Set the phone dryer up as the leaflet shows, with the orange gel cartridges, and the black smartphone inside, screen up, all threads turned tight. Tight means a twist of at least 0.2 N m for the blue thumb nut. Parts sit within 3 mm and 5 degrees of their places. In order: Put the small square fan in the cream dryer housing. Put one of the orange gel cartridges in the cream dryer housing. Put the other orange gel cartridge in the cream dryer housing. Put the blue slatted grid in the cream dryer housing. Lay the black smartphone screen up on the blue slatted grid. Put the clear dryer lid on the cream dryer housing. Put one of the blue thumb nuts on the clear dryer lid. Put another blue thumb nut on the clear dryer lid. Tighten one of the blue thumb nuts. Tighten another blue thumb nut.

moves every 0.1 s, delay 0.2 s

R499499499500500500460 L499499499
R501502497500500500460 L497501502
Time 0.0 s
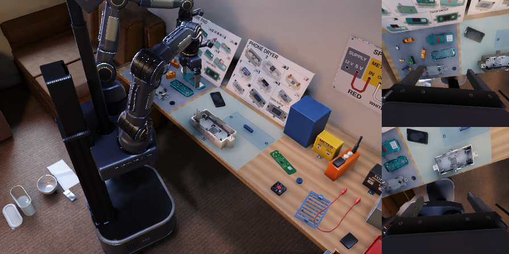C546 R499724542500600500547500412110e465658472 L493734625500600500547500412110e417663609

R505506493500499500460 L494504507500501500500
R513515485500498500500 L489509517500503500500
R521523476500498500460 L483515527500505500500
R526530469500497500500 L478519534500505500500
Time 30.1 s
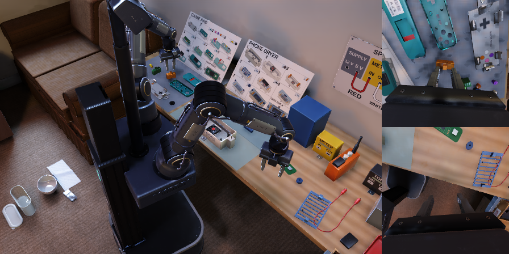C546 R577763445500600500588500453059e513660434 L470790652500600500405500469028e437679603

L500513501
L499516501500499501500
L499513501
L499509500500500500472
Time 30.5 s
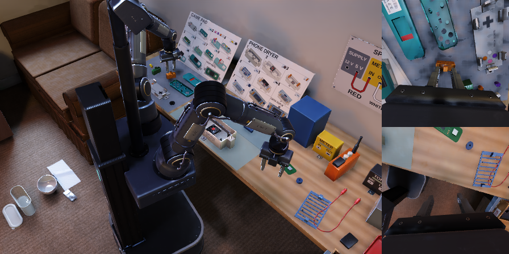C546 R577763445500600500588500453059e513660434 L470794653500600500405500468028e438682606

L499504500
hold
L500500499
hold
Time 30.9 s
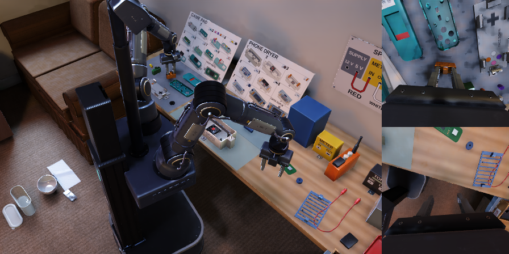C546 R577763445500600500588500453059e513660434 L470797653500600500405500468021e438683607

hold
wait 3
L499493499
L500484499
L500469499
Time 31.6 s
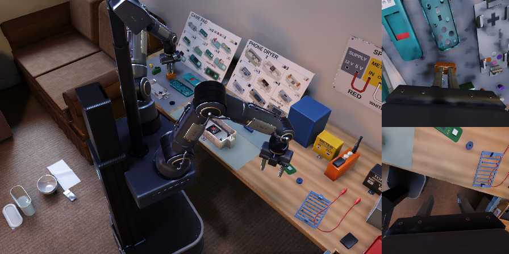C546 R578763445500600500588500453059e513660434 L470796653500600500405500468011e438683606

L501458497
L507454486500499500500
L514459473500498500500
L521470461500497500500
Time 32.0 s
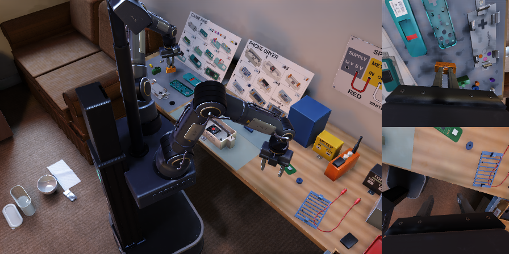C546 R577763445500600500588500453059e513660434 L472780649500600500406500467011e436675599

L524484454499496500500
L526494451499496500500
L526498450500496500500
L527499449500496500500
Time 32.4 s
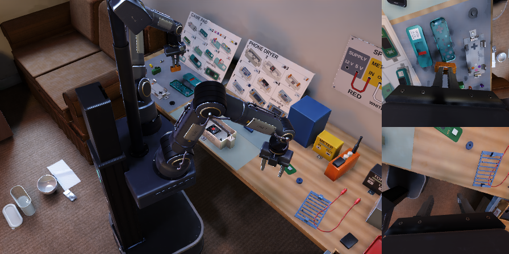C546 R578763445500600500588500453059e513660434 L481773633500600500407500463011e436668590

L527499449500496500500
L527500449499496500500
L526500449499495499500
L525499450500495499500
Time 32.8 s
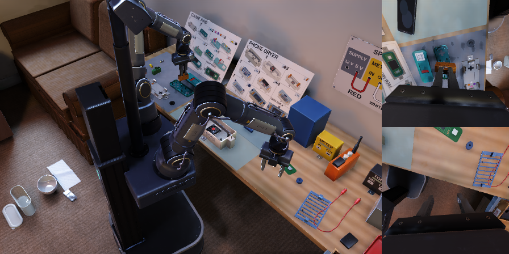C546 R578763445500600500588500453059e513660434 L492773613499600500409500458011e438665585

L526499449500496500500
L527499449500496500500
L527500449499496500500
L527500449499496499500
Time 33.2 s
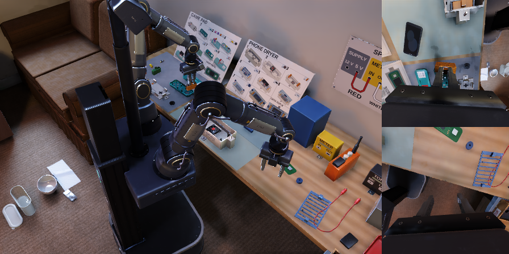C546 R578763445500600500588500453059e513660434 L504773590499600501413500451011e444664583

L526500450499496500500
L526499450500496500500
L526499450500496500500e531505495
L527499449500495499500
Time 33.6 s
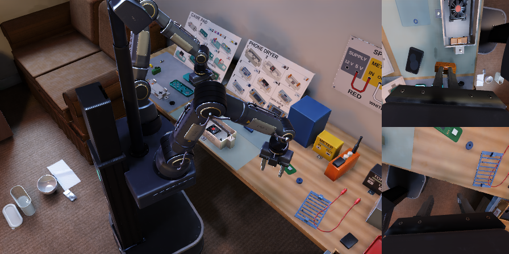C546 R578763445500600500588500453059e513660434 L514774572499600500415499447011e455665581

L527500450499495499500
L527499449499496499500
L526499450500496500500
L526500450500496500500
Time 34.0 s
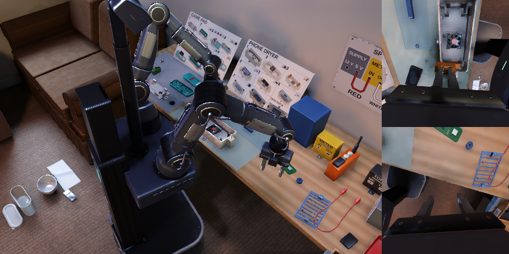C546 R578763445500600500588500453059e513660434 L527773549500600500419500441011e469667577

L526502450500496500500
L525506452499496499500
L523511455499496499500
L516520468
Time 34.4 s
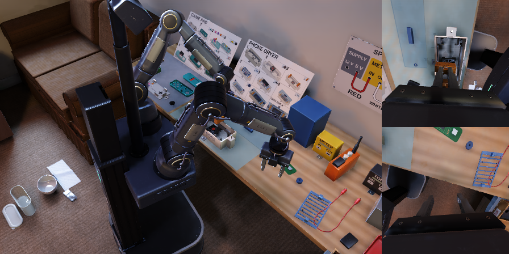C546 R578763445500600500588500453059e513660434 L538775528500600500423500437011e483671566

L509525482
L503522493500499499500
L500514499
L499506501
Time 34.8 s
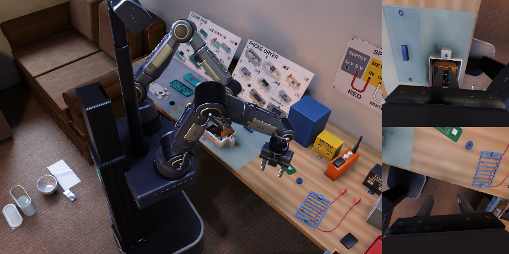C546 R578763445500600500588500453059e513660434 L542784521500600500424500435011e493677559

hold
hold
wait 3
L498499501
hold
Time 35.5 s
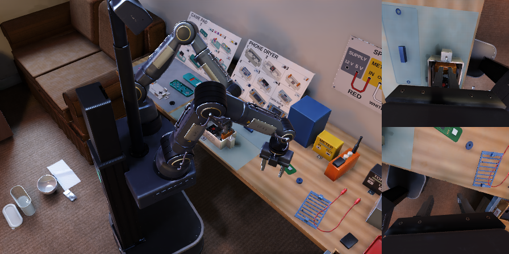C546 R578763445500600500588500453059e513660434 L542785521500600500424500435011e494677559

L498500501
hold
hold
L499499501
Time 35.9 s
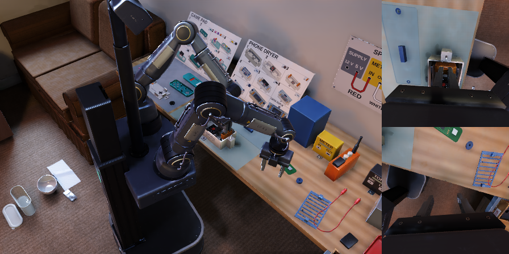C546 R578763445500600500588500453059e513660434 L542786522500600500424500435011e494677559

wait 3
L499500500
L499503500
L500505500
L500505500
L499505500
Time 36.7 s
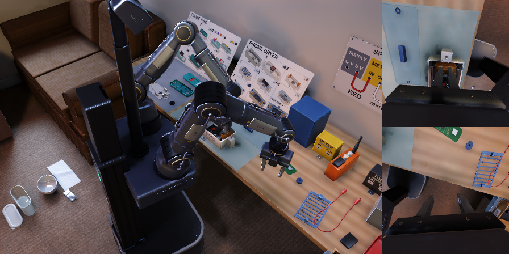C546 R578763445500600500588500453059e513660434 L542786522500600500424500435011e495678559

L498505500
L499505500
L499505501
L499506501
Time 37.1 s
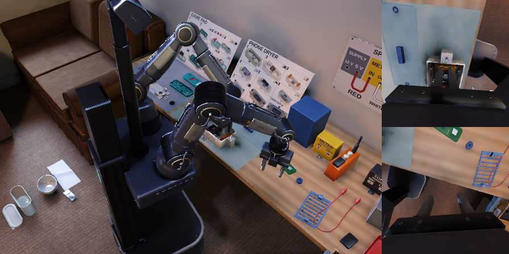C546 R578763445500600500588500453059e513660434 L542789522500600500424500435011e496679559

L499506501
L499505501
L499505500
L499505500
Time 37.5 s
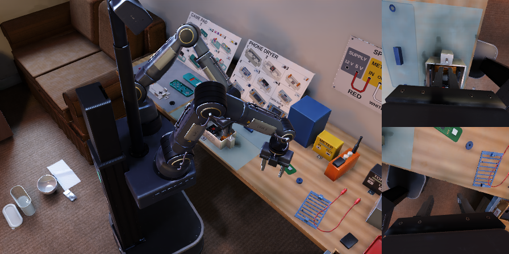C546 R578763445500600500588500453059e513660434 L542791522500600500424500435011e497680558

L499506500
L499504501500500500510
hold
hold
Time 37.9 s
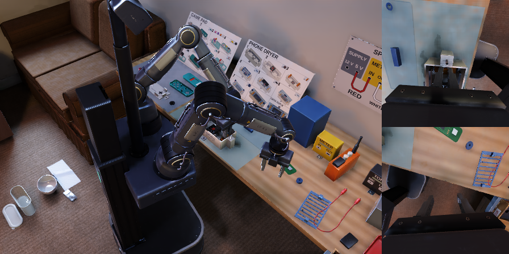C546 R578763445500600500588500453059e513660434 L542794522500600500424500435011e498681558

hold
hold
hold
hold
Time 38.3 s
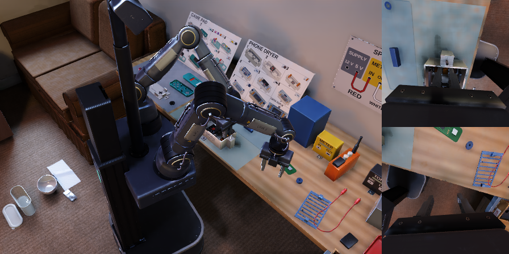C546 R578763445500600500588500453059e513660434 L542794522500600500424500435021e498681558

hold
R505502496500501500471 L499493500
R512505490500502500500 L498484501
R523511481500503500500 L498470503
R531515475500504500500 L496460508500502500500
R537518470500506500500 L492457519500504500500
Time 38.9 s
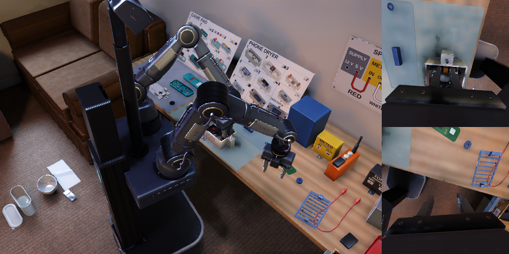C546 R581765442500600500588500452043e519662435 L542790522500600500424500435021e495678559

R541520467500506499500 L486459532500505500500
R542521466500506499500 L481469543500507500500
R540522468500506499500 L479480547500508501500
R539527469499506499500 L478488552500509501500
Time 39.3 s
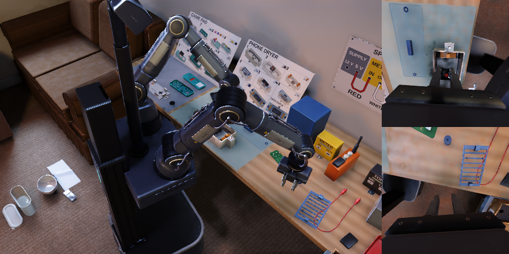C546 R597773430499600501584501445030e535671435 L538773531501600500421501439021e481670568

R534531473499505499500 L478491552500509500500
R525533480500504499500 L478492553500509500500
R515531488 L478492551500508500500
R507524495500501499500 L477493552500508500500
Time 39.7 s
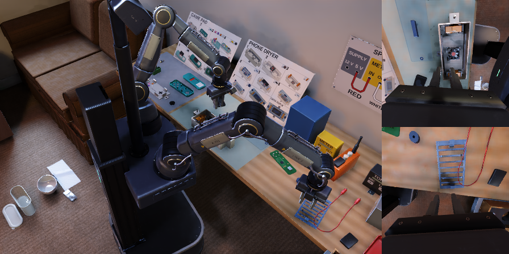C546 R614786417499600500579501438030e549686433 L529768555500600500413500451021e466667578

R502516499 L477493553500509501500
R499506500 L478492552500509501500
L479492551501508500500
L481493543501507500500
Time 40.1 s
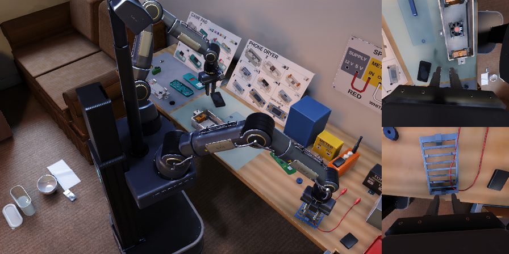C546 R616794415500600500578501438030e553691432 L520765576499600499407499462021e453665583

L484495536501506500500
L489497524500504500500
L493498515500503500500
L496498507
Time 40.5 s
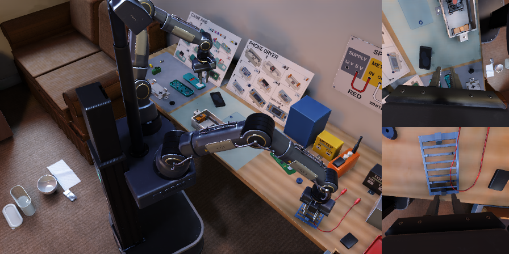C546 R616794415500600500578500438030e553691432 L514763590500600500405500470021e446665584

hold
hold
hold
hold
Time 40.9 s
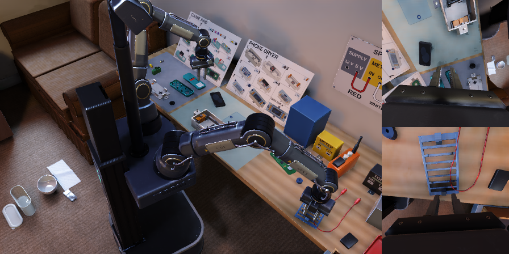C546 R616794415500600500578500438030e553691432 L513763592500600500404500471021e445665584

hold
R499499501 L499500500
hold
L499500500
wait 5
R498504501
R497509501
R496517502500501500500
R497520501
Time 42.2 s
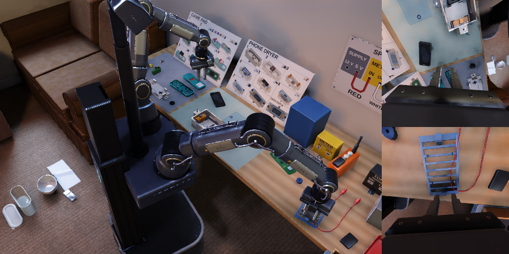C546 R615796416500600500578500438030e553692432 L513763592500600500404500471021e446665584

R497517501
R499510500499500500470
R499505500
R499502500500500500500
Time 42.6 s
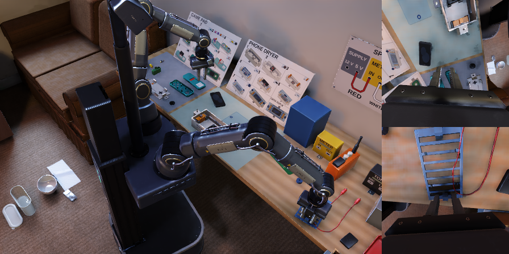C546 R615803416500600500578500437030e555695432 L513763592500600500404500471021e446665584

R499500500
hold
hold
hold
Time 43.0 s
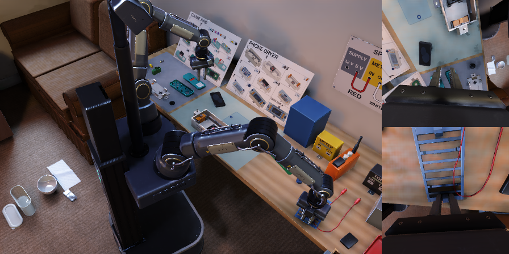C546 R615804416500600500578500437013e556696432 L513763592500600500404500471021e446665584

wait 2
R499492500
R499483500
R498468501
R496456504500499500500
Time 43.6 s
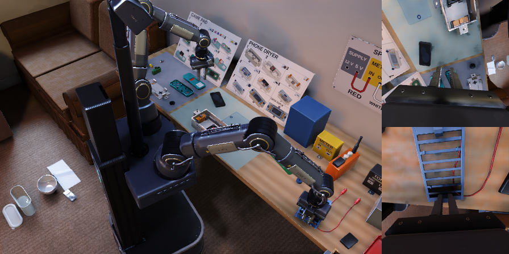C546 R615801416500600500578500437013e555694432 L513763592500600500404500471021e446665584

R490452514500495500500
R481459526501491499500
R473472538501487499500
R469485544501484499500
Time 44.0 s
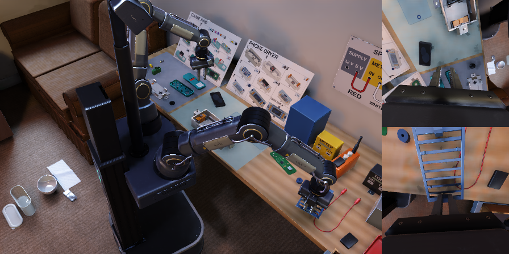C546 R610782423501600500583499444013e546682434 L513763592500600500404500471021e446665584

R467494548501483499500
R466497548501483499500
R466499548501483499500
R466499549501482499500
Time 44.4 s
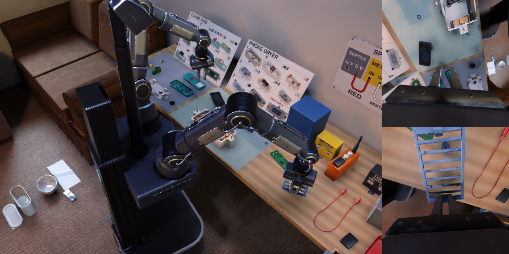C546 R598780440502600501593498462013e536672437 L513763592500600500404500471021e446665584

R467499547502483499500
R466499549502483499500
R466499548501483499500
R465499549501482499500
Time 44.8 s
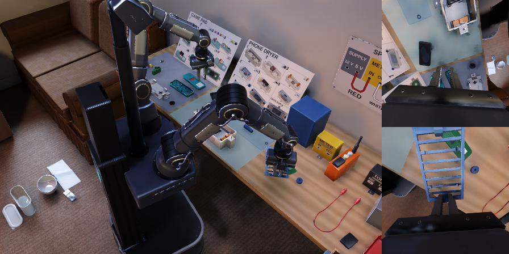C546 R584780460503600504599497486013e529666440 L513763592500600500404500471021e446665584

R465499548502482499500
R466499548502483499500
R466499547501483499500
R465500549501482499500
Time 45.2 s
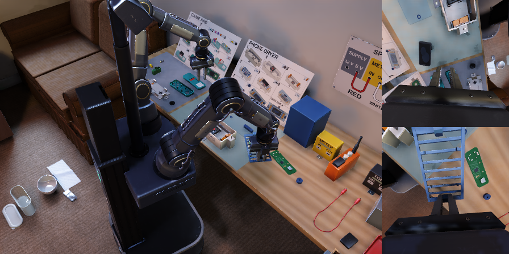C546 R571780480504600506599495511013e526664444 L513763593500600500404500471021e446665584

R465500549502482498500
R466499548502483498500
R466499548501483499500
R467500547501483499500
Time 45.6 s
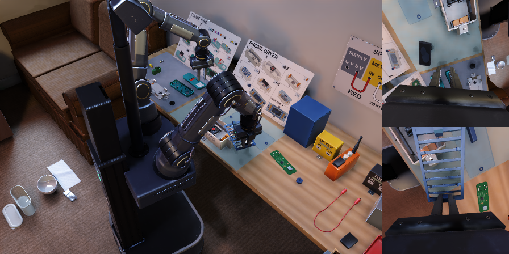C546 R557780500505600509593493536013e525663451 L513763593500600500404500471021e446665584

R467501546502484499500
R468504544502484499500
R473509537501486499500e502505533
R479514528501489499500
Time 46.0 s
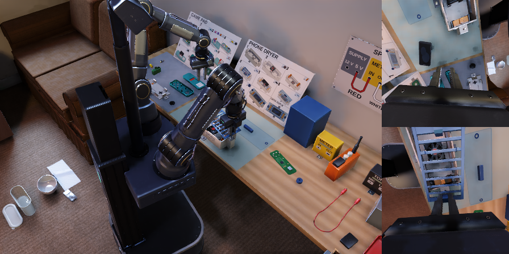C546 R543781519504599511582491556013e526664462 L513763593500600500404500471021e446665584

R488514515
R495512505
hold
R500502499
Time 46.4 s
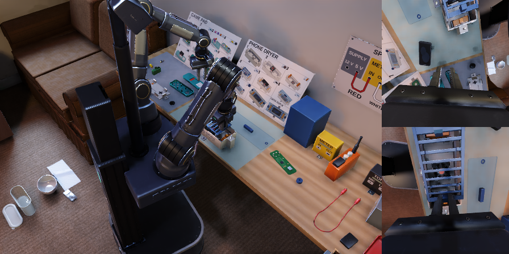C546 R538787527504599512576490564013e527666472 L513763593500600500404500471021e446665584

hold
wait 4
R500499498
hold
hold
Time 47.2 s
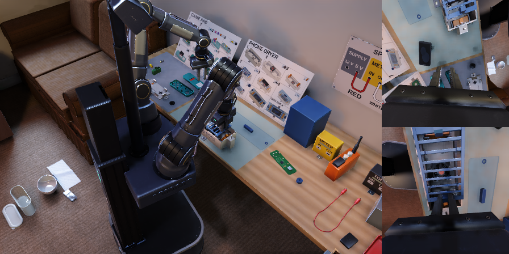C546 R538787527504599512576490564013e528667473 L513763593500600500404500471021e446665584

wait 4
R500501499
R500503499
R500505499
R499505498
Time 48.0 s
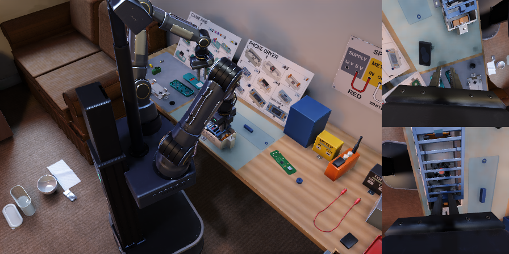C546 R538788526504599512576490564013e528667473 L513763593500600500404500471021e446665584

R498505498
R498505498
R499505499
R499505499501500501500
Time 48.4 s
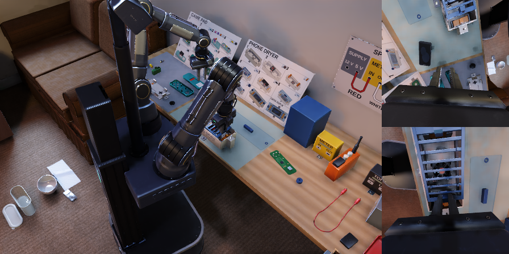C546 R538790526504599512576490564013e528668475 L513763593500600500404500471021e446665584

R500505499499499503500
R500505499496499505500
R500504500495499506500
R500504500496500505500
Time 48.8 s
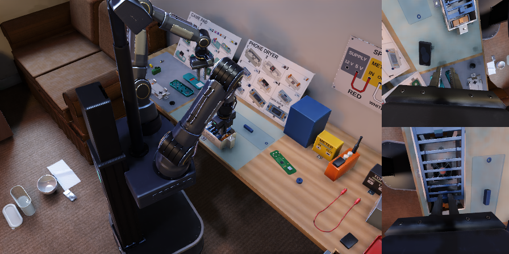C546 R538792526501599511576492564013e531670476 L513763593500600500404500471021e446665584

R500505500498500503500
R500505499
R500504498
R500504498499500499500
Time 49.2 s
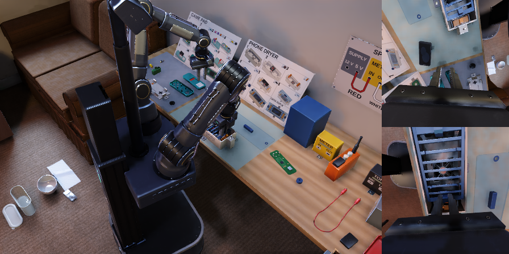C546 R538794526495600506576500565013e535673477 L513763593500600500404500471021e446665584

R499504499496500497500
R499503500495500496510
R499501500497500497500
hold
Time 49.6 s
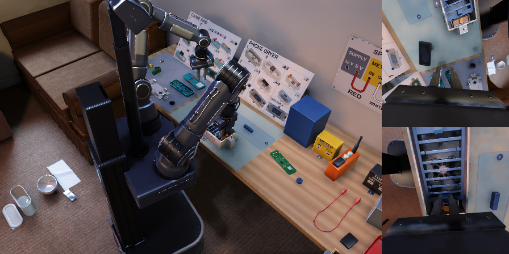C546 R538796526498600502576500565013e533673481 L513763593500600500404500471021e446665584

hold
hold
hold
R500493499 L503504500500500500540
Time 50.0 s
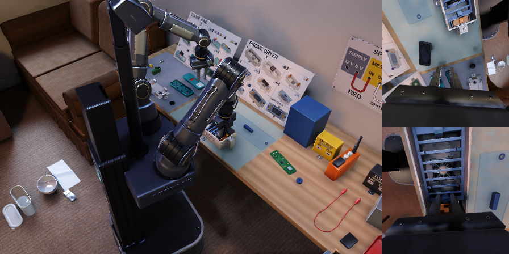C546 R538796526499600500576500565023e532673482 L513763593500600500404500471021e446665584

R500485499 L507510502500500500540
R501471498500501500500 L514520505500501500540
R502460496500502500500 L520528507500502500540
R508454489500507500500 L526534508500502500540
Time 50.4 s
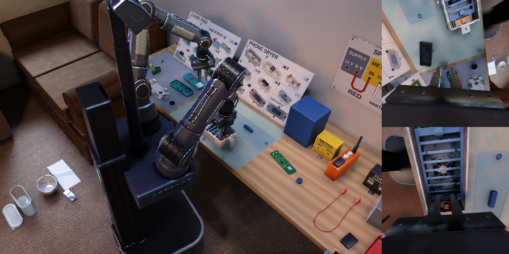C546 R538788526499600501577500564023e531670478 L517769594499600500404499472025e450667587

R514457480500512500500 L529537508501501500540
R520466473500516500500 L529538509501501499528
R523476470499519500500 L528536509501502499500
R523485470499519500500 L523530508
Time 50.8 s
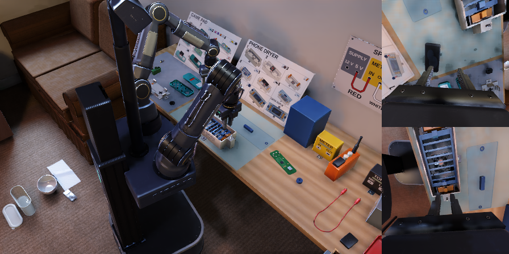C546 R544773519500600501585500552023e525663462 L528782598499600500403499474074e465677594

R523490469500519500500 L519524506500501499500
R523493468500519500500 L512516503500501499500
R524493468500519500500 L507510502
R524493470499519500500 L503504501
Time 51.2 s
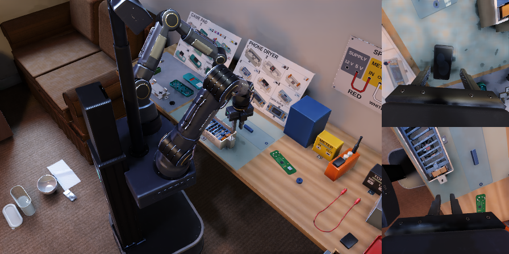C546 R554769506500600501596500527023e522661453 L536793600500600500403499476074e474685597

R524493469499519500500
R524493469500520500500
R523493469500519500500
R522493470500519500500
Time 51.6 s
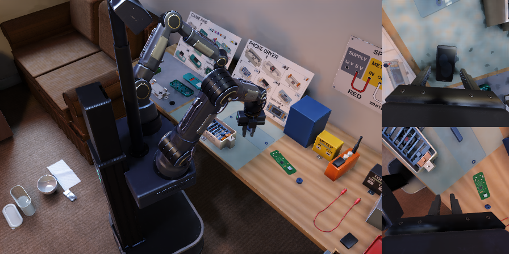C546 R564766494499600500600501500023e521661448 L537794601500600500403500476074e475686597

R522494471499518499500
R519494475499515499500
R514495480500512500500
R510497486500509500500
